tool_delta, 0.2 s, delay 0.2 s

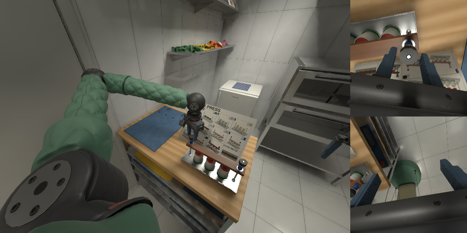R 566 344 219, 0 100 0, 74 0 -67, 110. L 91 456 472, 0 100 0, -50 0 86, 43. Base. Head 42 34. Camera 1544, 0 57 82, 100 0 0

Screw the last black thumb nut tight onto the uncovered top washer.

R500501500 L508517432500500500537 B500500500
